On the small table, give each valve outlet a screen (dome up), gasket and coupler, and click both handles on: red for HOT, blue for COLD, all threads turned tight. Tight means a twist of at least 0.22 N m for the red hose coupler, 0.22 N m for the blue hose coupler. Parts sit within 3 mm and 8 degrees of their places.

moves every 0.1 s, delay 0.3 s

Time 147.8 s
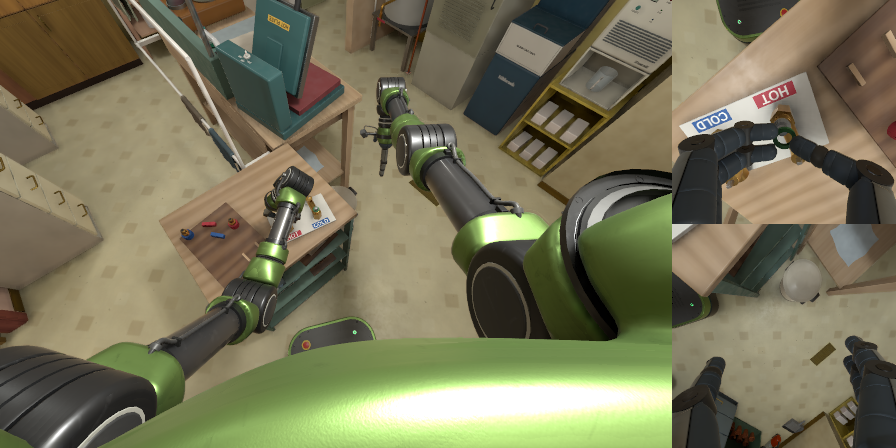C564 R540686411499600510498490599126t500425646i512574647m488574647e545601340 L454705355499600499400499502011t500514629i512486631m488486631e451644270

hold
hold
hold
hold
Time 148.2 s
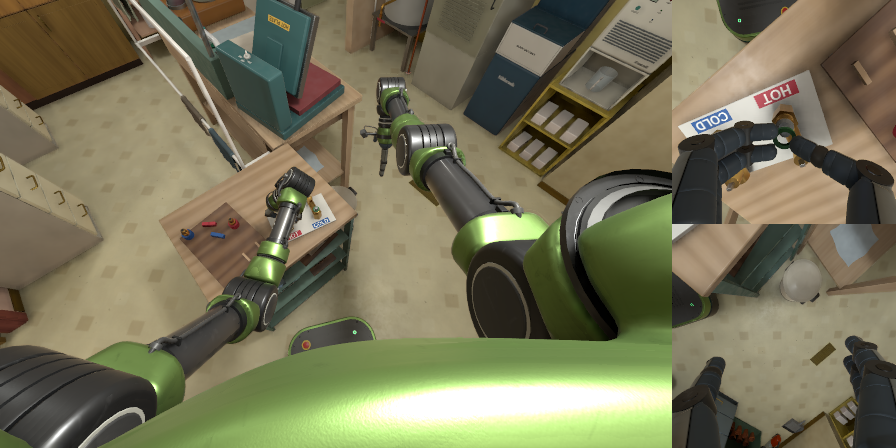C564 R540686411499600510498490599126t500425646i512574647m488574647e545601341 L454706355499600499400499502011t500514629i512486631m488486631e452643271

hold
hold
L498499498
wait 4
L500500499499499501500
L500502500498499502500
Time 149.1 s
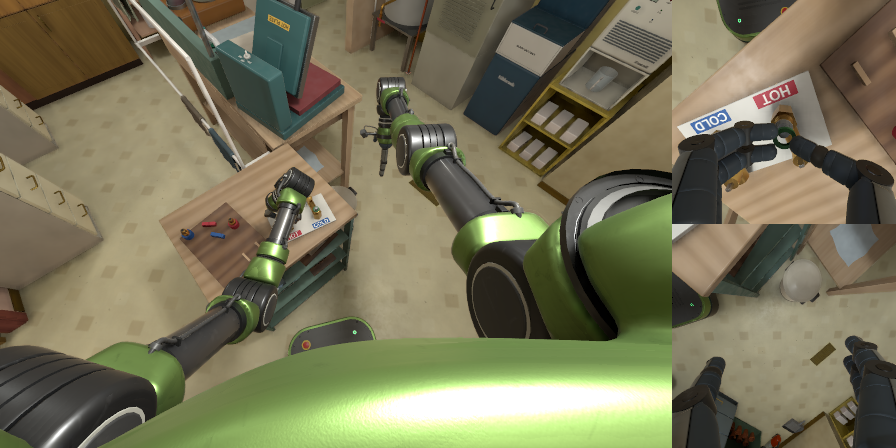C564 R541686411499600510498490599126t500425646i512574647m488574647e545601341 L454706355499600499400499502011t500514629i512486631m488486631e451644270

L500503500
L500505500499500502500
L500505499
L499506499
L499506498
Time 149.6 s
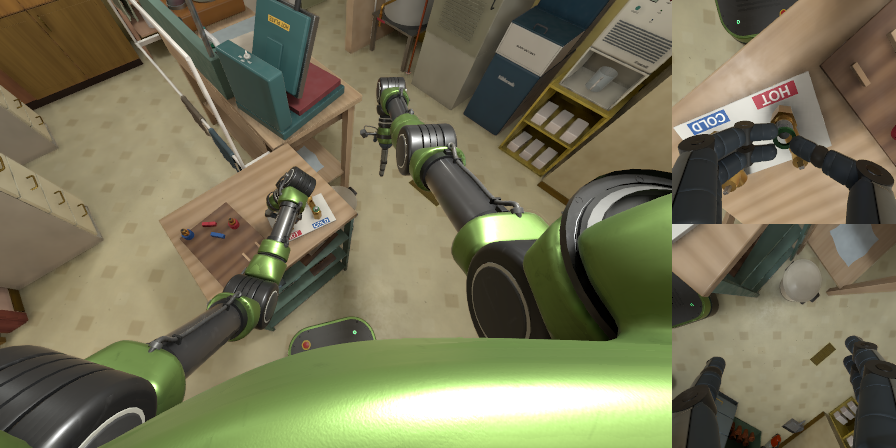C564 R540686411499600510498490599126t500425646i512574647m488574647e545601341 L454707355497600497400497501011t500514629i512486631m488486631e452643272

L499505499
L499505499
L500505499
L500506499
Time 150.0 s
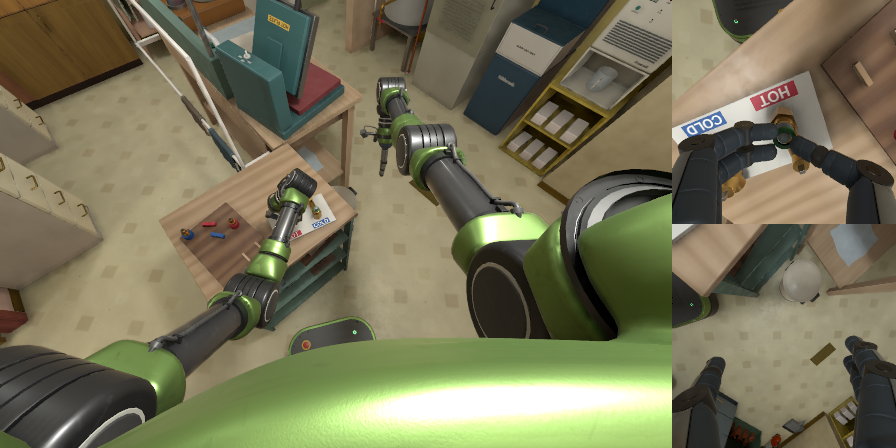C564 R541686411499600510498490599126t500425646i512574647m488574647e545601341 L454709355497600497400497501011t500514629i512486631m488486631e452643272

L500506499
hold
L499502498
L499501498t500496497i500504497m500502500
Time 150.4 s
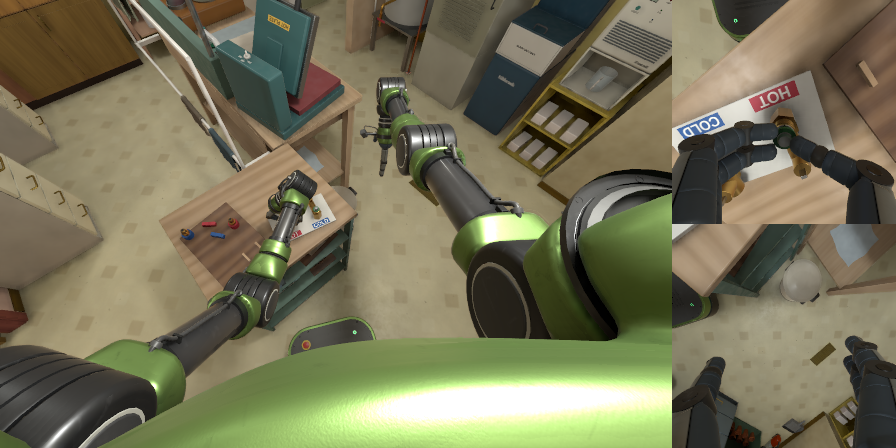C564 R540686411499600510498490599126t500425646i512574647m488574647e545601341 L454711355497600497400497501011t500514629i512486631m488486631e452642273

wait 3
L499500499500499500500t500497498i500503498m500501499
L499500499500498500500t500499500i500501500m500501500
L499500499500497500500t500501500i500499500m500499500
L499500498500496500500t500503500i500498500m500497500
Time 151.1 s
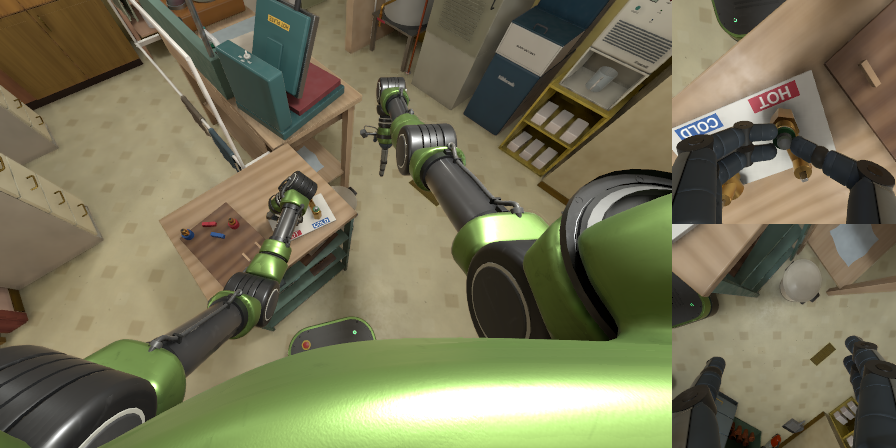C564 R540686411499600510498490599126t500425646i512574647m488574647e545601341 L454712355497600497400497501012t500514629i512485630m488486632e452642273

L499500498500496500500t500504500i500496500m500496500
L500500499500496499500t500506501i500495500m500494500
L500499499500496499500t500513500i500487500m500487499
L500498499500496500500t500513501i500488500m500487499
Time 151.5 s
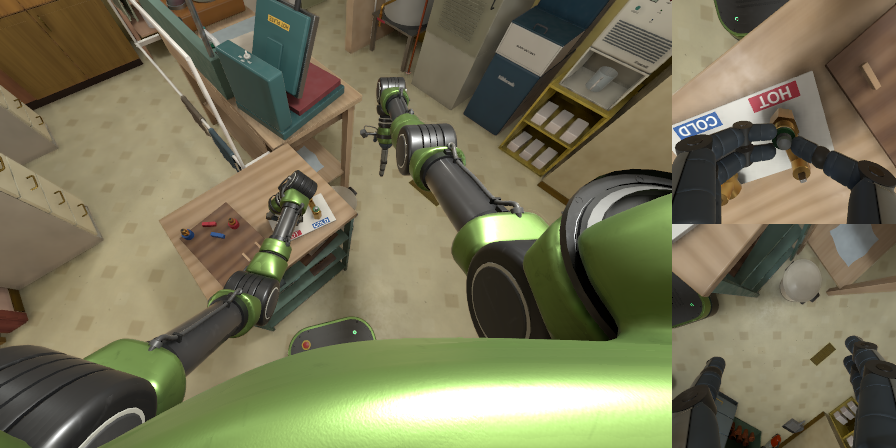C564 R540686411499600510498490599126t500425646i512574647m488574647e545601341 L454712355497600497400497497016t500516628i512484630m488484632e453642274

L499494498500497500500
L498490498
L491485498
L481483497
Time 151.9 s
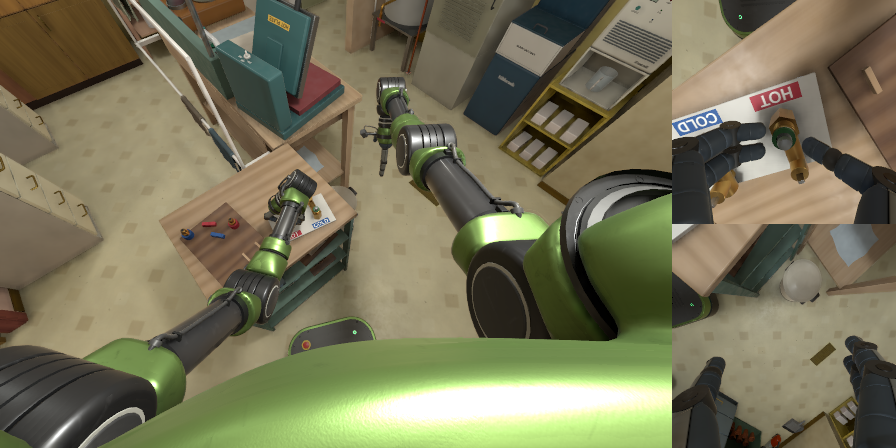C564 R541686411499600510498490599126t500425646i512574647m488574647e545601341 L454712355497600497400497493040t500529629i512472631m488472631e453641275

L466485496501500499500
L453488495501500498500
L441491494
L433494493501499497500
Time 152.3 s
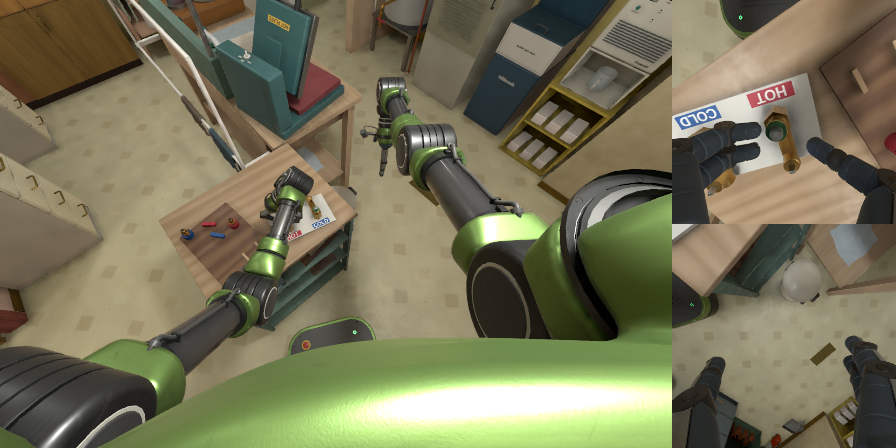C564 R540686411499600510498490599126t500425646i512574647m488574647e545601341 L449707354498600497400497492044t500531630i512470631m488470631e450643273

L429497493
L427499492501499497500
L427500492501499497500
L427500492501499497500
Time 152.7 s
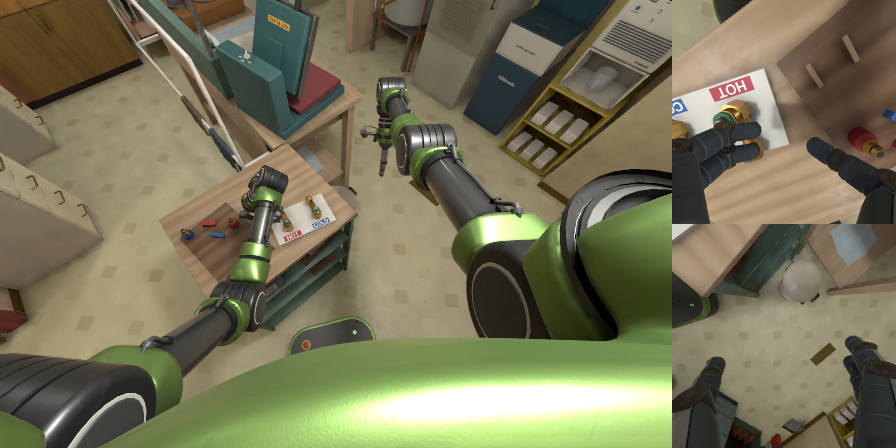C564 R541686411499600510498490599126t500425646i512574647m488574647e545601341 L430705353501600498400501492044t500531630i512470631m488470631e444645269

L427501492501499497500
L427501492
L428501493501499497500
L427500493
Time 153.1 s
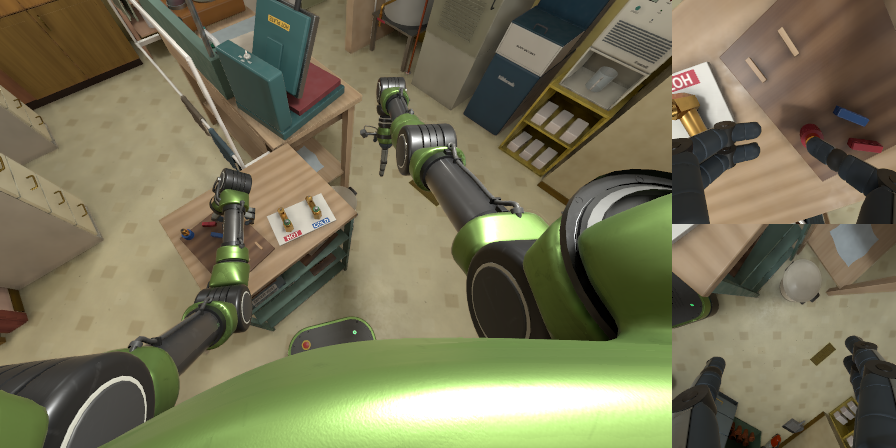C564 R541686411499600510498490599126t500425646i512574647m488574647e545601341 L407705351505600499401505491044t500531630i512470631m488470631e436645268

L428501492501499497500
L428502492
L433504492501499498500
L439505494501500498500
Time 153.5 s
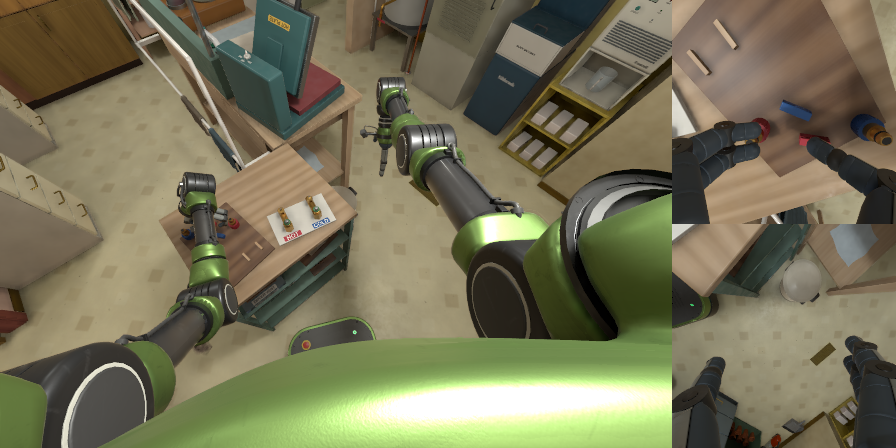C564 R541686411499600510498490599126t500425646i512574647m488574647e545601341 L384706350508600499401508490044t500531630i512470631m488470631e428643270

L452507495
L465509496
L480510496
L490509498
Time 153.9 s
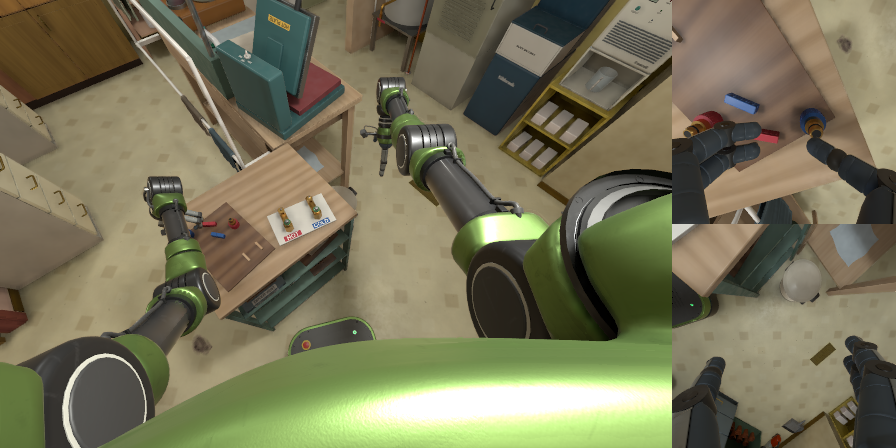C564 R541686411499600510498490599126t500425646i512574647m488574647e545601341 L364708348511599500401511490044t500531630i512470631m488470631e418639275

L497507498
L499504499
hold
hold
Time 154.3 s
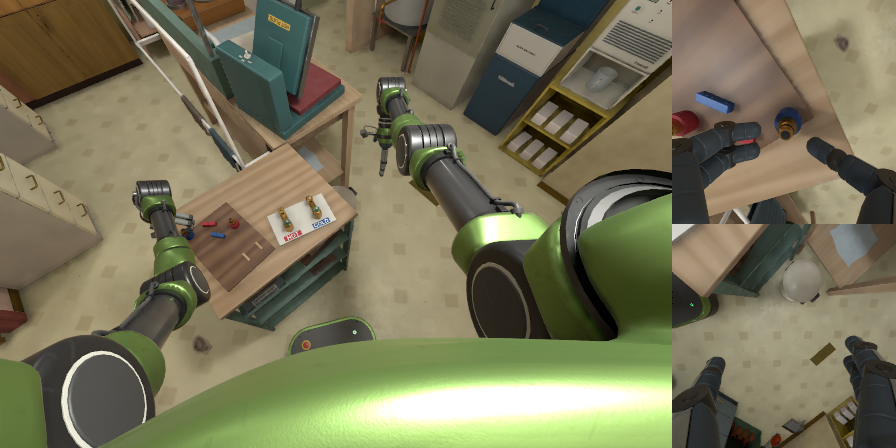C564 R541686411499600510498490599126t500425646i512574647m488574647e545602341 L359711347511599500401511490044t500531630i512470631m488470631e415637276

hold
L501499499
hold
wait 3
L502499499
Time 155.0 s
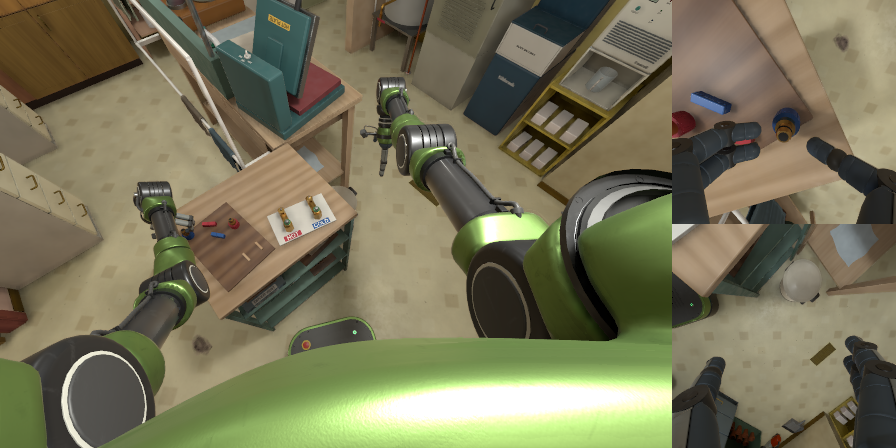C564 R541686411499600510498490599126t500425646i512574647m488574647e545601341 L359712347511599500401511490044t500531630i512470631m488470631e415637276

hold
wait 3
L501503499
L501509499
L500517499
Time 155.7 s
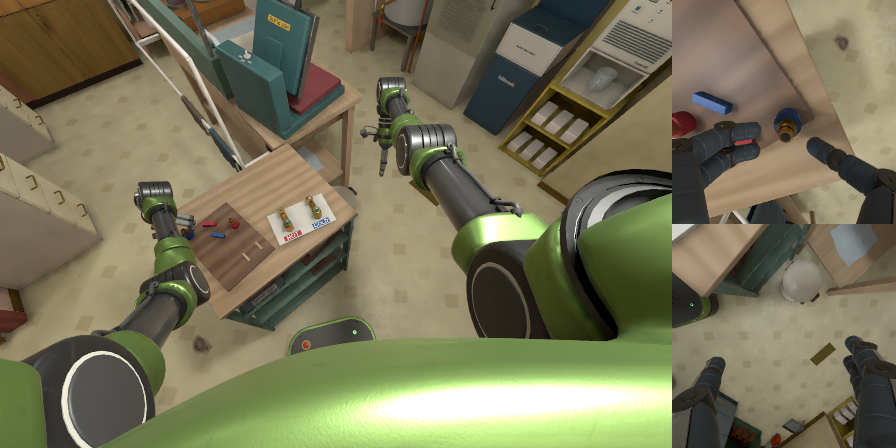C564 R541686411499600510498490599126t500425646i512574647m488574647e545601341 L359712347511599500401511490044t500531630i512470631m488470631e415637276

L500523499501500500500
L500525499
L501523498501500501500
L501517498
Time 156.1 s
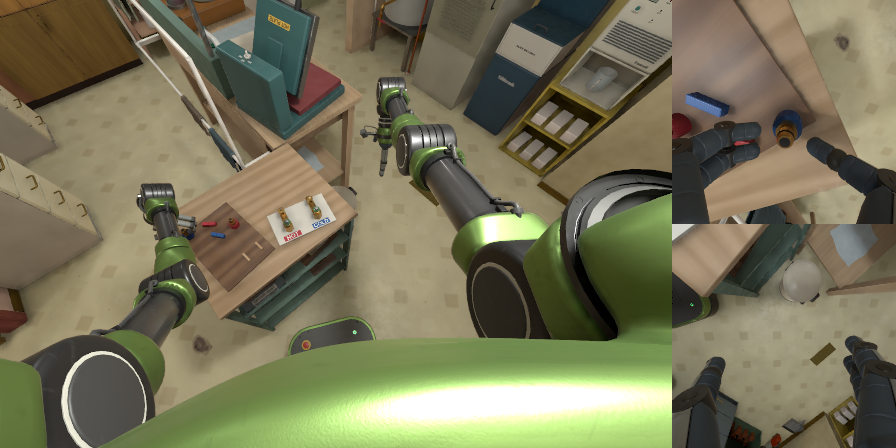C564 R541686411499600510498490599126t500425646i512574647m488574647e545601341 L359716348511599500401511490044t500531630i512470631m488470631e414636278

L501512499
L501507499
L501504499
hold
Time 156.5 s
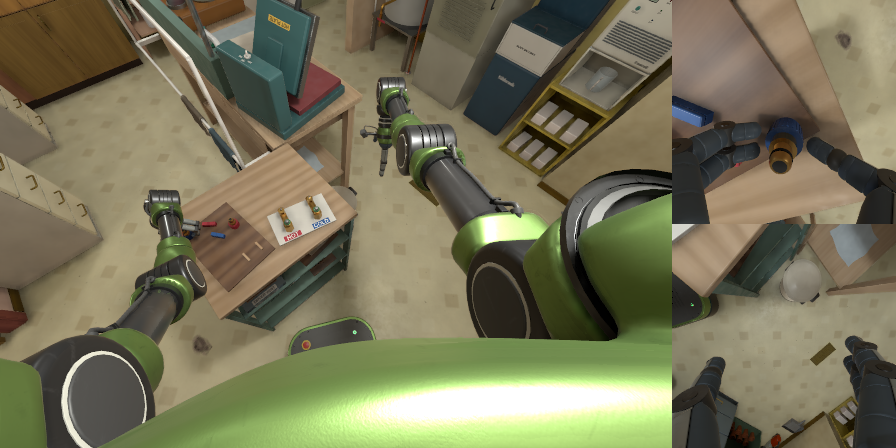C564 R541686411499600510498490599126t500425646i512574647m488574647e545602341 L359723347510599501401510490044t500531630i512470631m488470631e413634279

hold
hold
L500499498
hold
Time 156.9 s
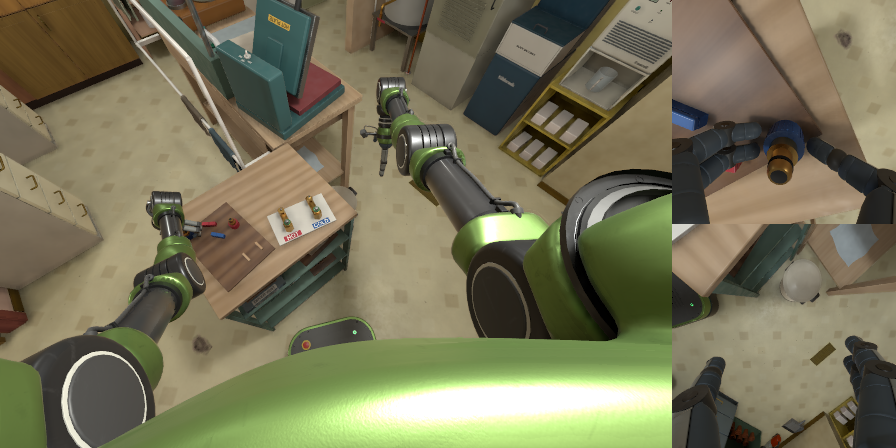C564 R541686411499600510498490599126t500425646i512574647m488574647e545602341 L359724348510599501401510490044t500531630i512470631m488470631e413634280

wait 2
Lt500496500i500504500m500504500
Lt500495500i500505500m500505500
Lt500495500m500505500
Lt500495500i500505500m500505500
Lt500495500i500505500m500505500
Lt500495500i500505500m500505500
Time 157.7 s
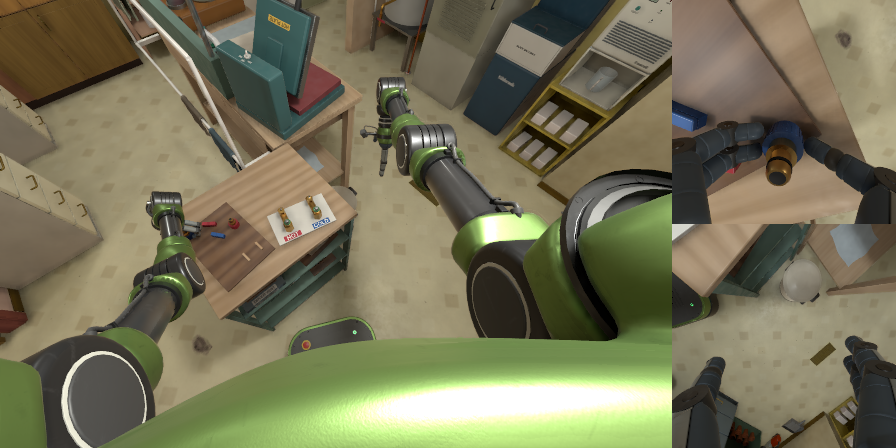C564 R541686411499600510498490599126t500425646i512574647m488574647e545601341 L359724347510599501401510490036t500526630i512474630m488474631e413634280

Lt500500499i500500501m500505500
Lt500498498i500502499m500501499
Lt500494497i500504498m500504498
Lt500489495i500507497m500505497
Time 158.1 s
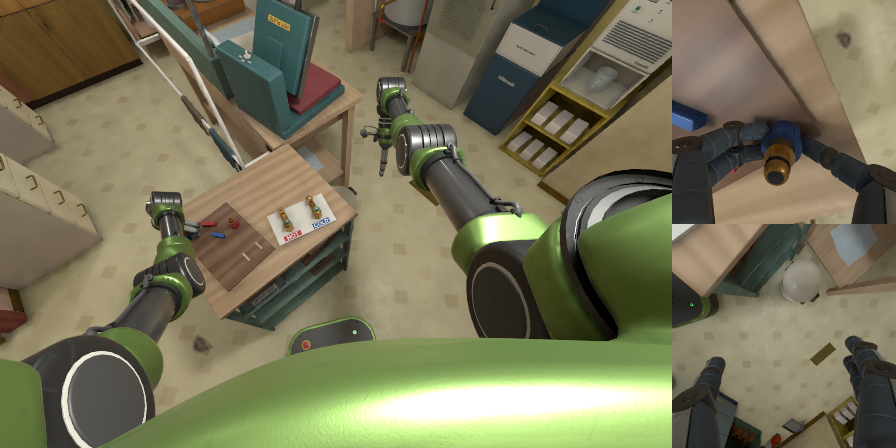C564 R541686411499600510498490599126t500425646i512574647m488574647e545601341 L359724347510599501401510490029t500524630i512477631m488478631e413634280

Lt500491496
Lt500491496m500506497
Li500507497
Lm500507497
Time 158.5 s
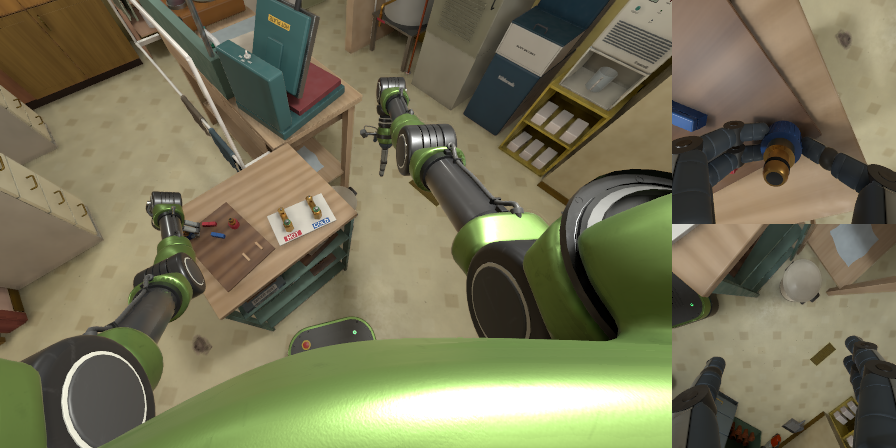C564 R541686411499600510498490599126t500425646i512574647m488574647e545601341 L359724347510599501401510490027t500522629i512478630m488478630e413634280

hold
Li500508497
hold
L501498499t500491496
L501494499
L502488499
L506480500
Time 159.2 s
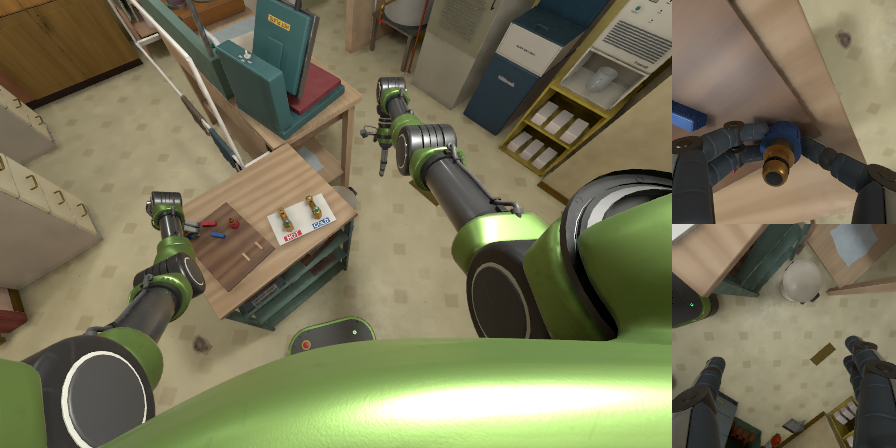C564 R541686411499600510498490599126t500425646i512574647m488574647e545602341 L359724347510599501401510490027t500522629i512478630m488478630e413634280

L512474501
L526471503500498500500
L540472505500497500500
L553475508500495499500
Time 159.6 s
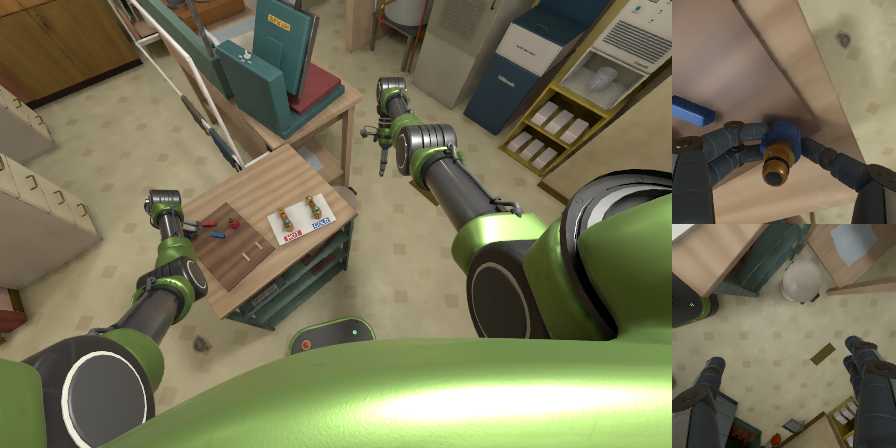C564 R541686411499600510498490599126t500425646i512574647m488574647e545602340 L361720348510599501401510490027t500522629i512478630m488478630e415636277

L562479509500494499500
L568483510500494499500
L570486511500494500500
L571488511500493500500
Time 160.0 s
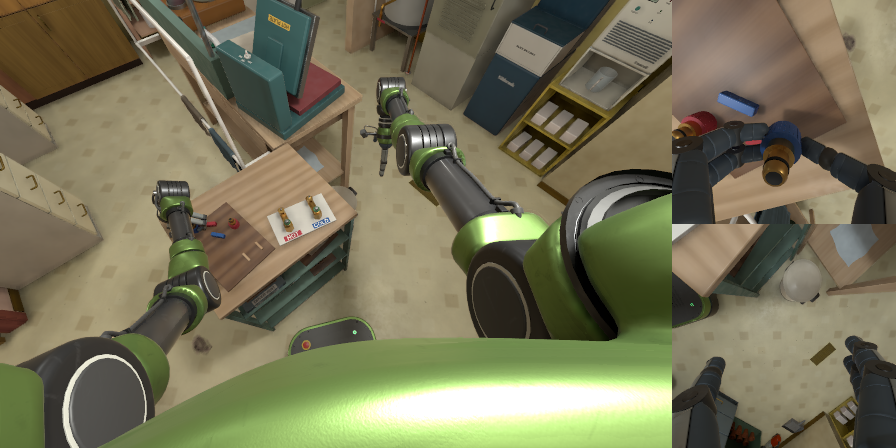C564 R541686411499600510498490599126t500425646i512574647m488574647e545601341 L375712350510599502402510485027t500522629i512478630m488478630e423640274

L571489511500493499500
L571490511500492499500
L571490511499493499500
L570490511499493499500
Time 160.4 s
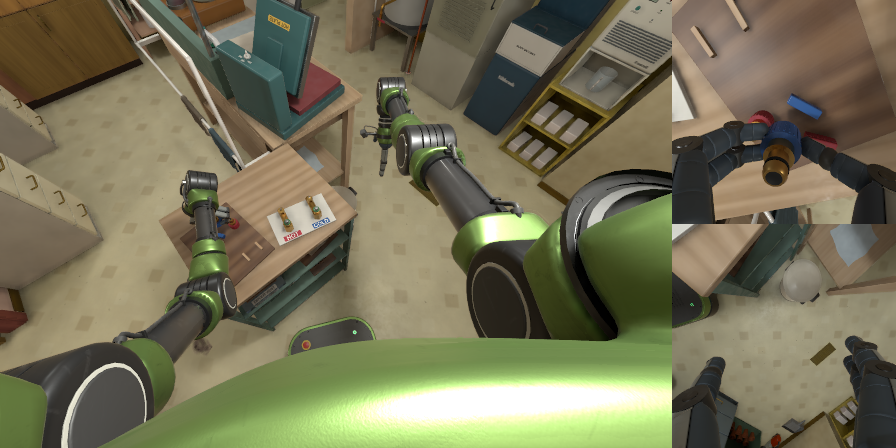C564 R541686411499600510498490599126t500425646i512574647m488574647e545601341 L397708354510599503403510478027t500522629i512478630m488478630e431642272

L570489511500493499500
L570489510500492499500
L571490510500492499500
L571490510500492499500
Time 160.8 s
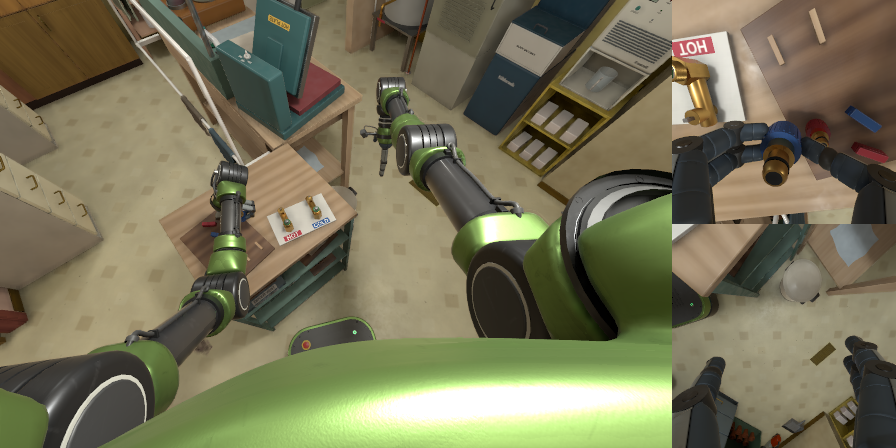C564 R541686411499600510498490599126t500425646i512574647m488574647e545601341 L419705358510599503405510470027t500522629i512478630m488478630e438642275

L571489511500493499500
L570490511500493499500
L570490511500493499500
L570492510499494499500
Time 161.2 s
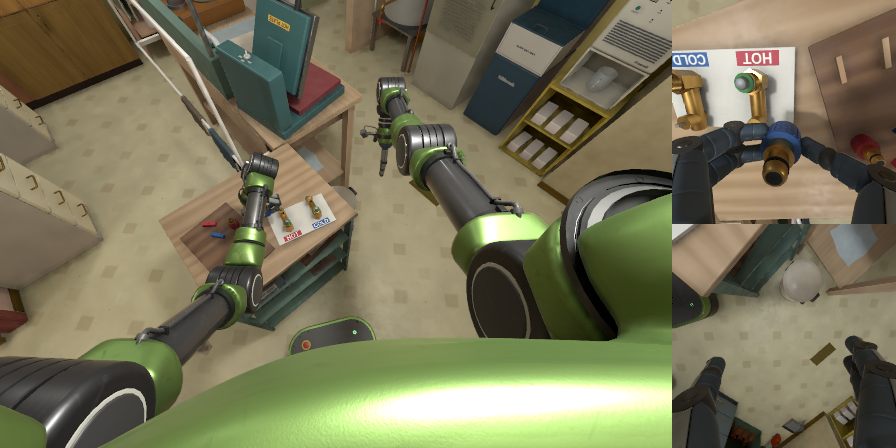C564 R541686411499600510498490599126t500425646i512574647m488574647e545601341 L442702361510599504408511462027t500522629i512478630m488478630e446640279

L568494510500494499500
L562497509500495499500
L554502508500495499500
L540507505
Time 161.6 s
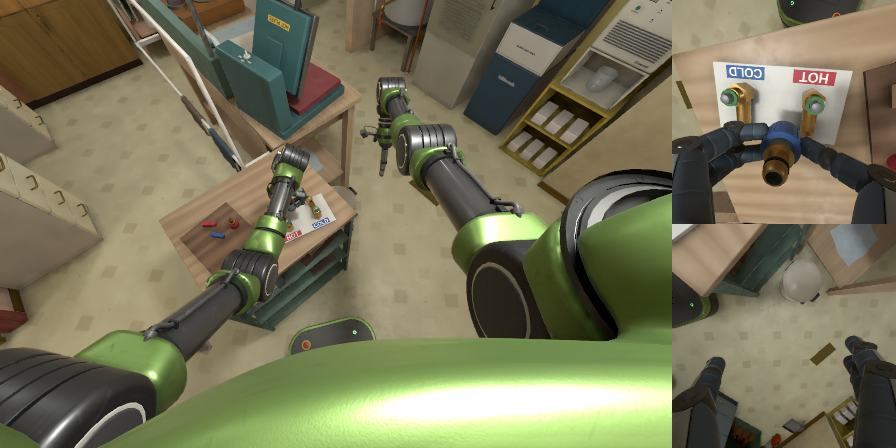C564 R541686411499600510498490599126t500425646i512574647m488574647e545601340 L464700365510599504411511456027t500522629i512478630m488478630e455634286

L526512503
L513513501
L505511499
L501508498
